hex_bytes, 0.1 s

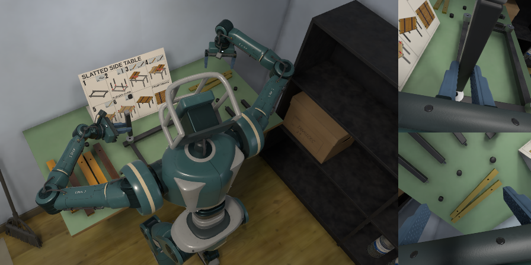R 174 1143 1217, 1 100 0, -100 1 -2, 110. L -228 1267 929, 76 42 50, 55 -1 -83, 19. Base. Camera 1416, 6 81 59, 100 -7 0

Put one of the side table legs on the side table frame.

8008008008008008000007EE7F57F9800800800FFF800800800
